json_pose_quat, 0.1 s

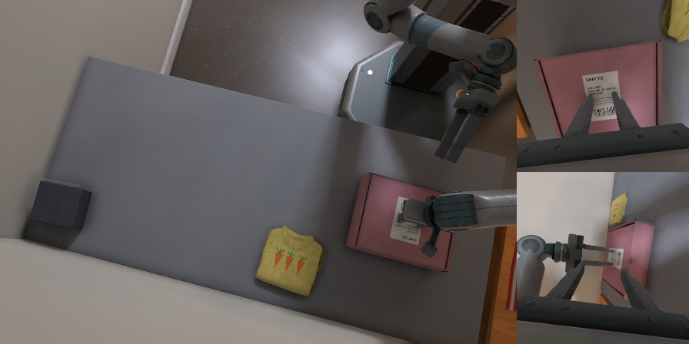R 440 -85 197, 92 -18 -34, -34 2 -94, 80. L 607 -109 103, 0 0 -100, 0 -100 0, 41. Base. Camera 790 -472 1245, -18 -5 -98, -26 97 0
{"right": {"position": [0.440, -0.085, 0.197], "rotation": [0.356, -0.535, 0.620, -0.451], "gripper": 0.080}, "left": {"position": [0.607, -0.109, 0.103], "rotation": [0.001, 1.000, -0.001, 0.000], "gripper": 0.041}, "base": [0.000, 0.000, 0.000]}

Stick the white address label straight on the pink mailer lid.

{"right": {"position": [0.441, -0.085, 0.197]}, "left": {"position": [0.607, -0.109, 0.094], "rotation": [0.001, 1.000, -0.002, -0.001]}}
